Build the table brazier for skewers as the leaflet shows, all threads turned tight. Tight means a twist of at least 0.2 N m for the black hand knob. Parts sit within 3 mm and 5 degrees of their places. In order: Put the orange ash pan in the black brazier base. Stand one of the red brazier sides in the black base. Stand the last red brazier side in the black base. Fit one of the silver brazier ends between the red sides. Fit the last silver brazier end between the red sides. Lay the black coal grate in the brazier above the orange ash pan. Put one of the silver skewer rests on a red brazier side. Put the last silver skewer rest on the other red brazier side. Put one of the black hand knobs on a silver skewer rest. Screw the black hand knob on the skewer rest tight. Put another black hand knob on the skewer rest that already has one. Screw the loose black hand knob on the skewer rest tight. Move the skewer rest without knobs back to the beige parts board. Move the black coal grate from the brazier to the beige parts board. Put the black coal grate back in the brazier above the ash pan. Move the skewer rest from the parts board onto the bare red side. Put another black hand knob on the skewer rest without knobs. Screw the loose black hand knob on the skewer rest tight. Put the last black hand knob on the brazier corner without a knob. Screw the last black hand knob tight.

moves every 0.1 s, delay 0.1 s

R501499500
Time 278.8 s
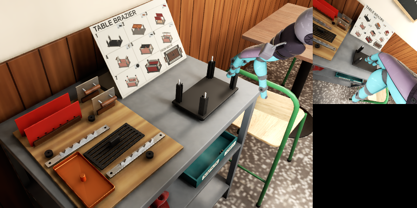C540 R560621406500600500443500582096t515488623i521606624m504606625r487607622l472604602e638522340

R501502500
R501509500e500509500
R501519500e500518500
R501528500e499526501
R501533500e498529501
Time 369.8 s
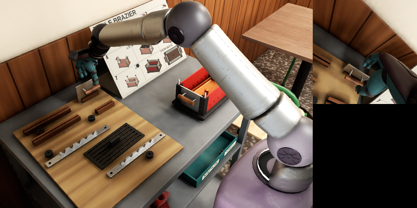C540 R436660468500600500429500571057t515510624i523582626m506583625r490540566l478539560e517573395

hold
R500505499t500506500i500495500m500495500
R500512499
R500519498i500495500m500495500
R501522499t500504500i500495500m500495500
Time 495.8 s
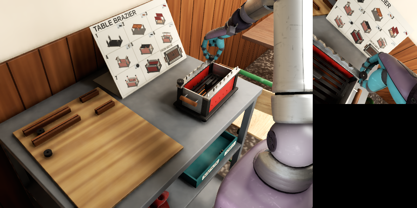C540 R555657500500600500420500559017t513530624i524560625m506563625r491540560l479539554e575557413

R500499500500524500500t506528489i497488496m499486494r499501497l500501498
R500499500500524500500t507531487i497487495m499484493l500501498
R500499500500524500500t508533486i497486495
R500499500501523500500i497486494r500501499l500501499
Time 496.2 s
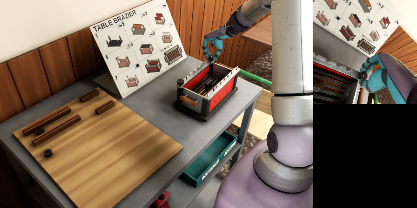C540 R554656500500600500434500575017t512530624i524560625m506563625r490541557l479540552e572555410

R500499500501517500500l500501499
hold
Rm498483492r500501499
hold
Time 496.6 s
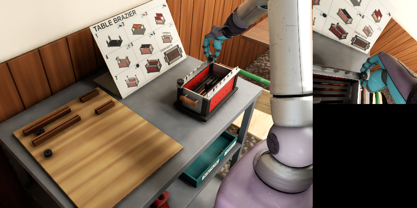C540 R554656500500600500448499586017t511530624i523560624m506563625r490542557l478541551e568553407

Rt511533485i498487495r500501499
hold
hold
hold
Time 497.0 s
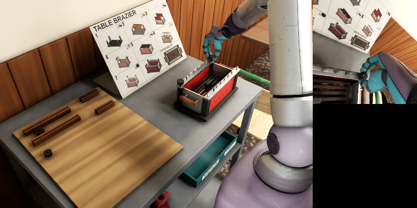C540 R554656500500600500449499586016t513530624i524560625m505562625r490542556l478541551e568553407

hold
R500499501500506500500
R500499501500511500500
R500499501500516500500
R500499501500517500500
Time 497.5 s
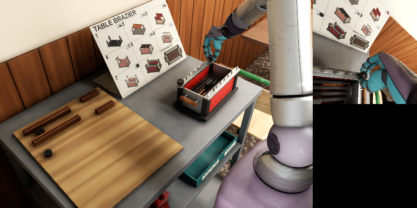C540 R554656500500600500454500589016t513530624i524560625m505562625r490542556l478541551e566553406

R500498501500514500500
hold
hold
Rt511534485
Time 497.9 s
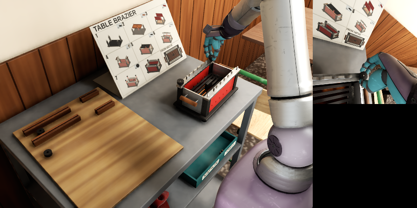C540 R554656500500600500466500594016t512530624i524560624m505562625r490542556l478541551e562553404

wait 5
R501499499500500500500
Rt512534485i497486495
hold
hold
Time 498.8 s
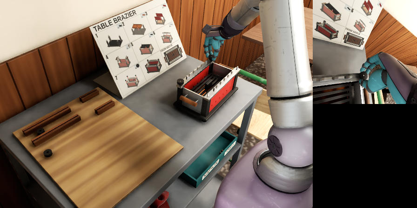C540 R554656500500600500467500594016t512530624i523560625m505562625r490542556l478541551e562553404

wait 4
Rt509524491i498489496m501489495
Rt503507498i499497499m500497499
Rt500499500i500501500m500501500
Rt500497500i500503500m499503500
Rt501495500i500506500m499505500r500500501
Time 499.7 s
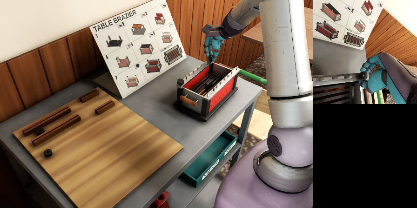C540 R554656500500600500467500594019t512528624i523561625m505563625r490542556l478541551e562553404

Rt502493500i500509500m500508500r500498503l501498503
Rt502495500i500508500m501505500r500498506l500498505
Rt502498500i500504500m502503500r500499504l500499504
R500500499500496500500r500500503l500500502
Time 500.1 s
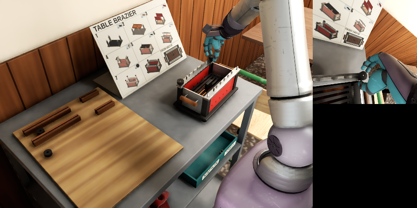C540 R554656500500600500467500594034t514522624i523571625m505571625r490540560l478540555e562553404

R500500500500483500500r500500502l500500502
R500499501500469500500t500501500
R501499501501457500500r500500502
R501498501501451501500r500500502l501500502
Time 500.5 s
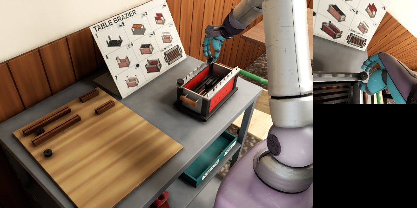C540 R554657501500600499450501587034t515522624i523571625m506571625r490540563l478540557e569554408

R501498500501449501500
R502498499501452501500r500500502
R502499498500465501500l500500501
R502499497500479501500
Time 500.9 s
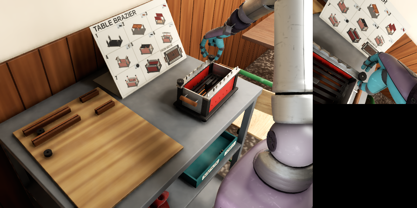C540 R554656501500600500414500551033t515523624i523571625m506571625r490540565l479539559e578559415

hold
R501499497500497500500
hold
hold
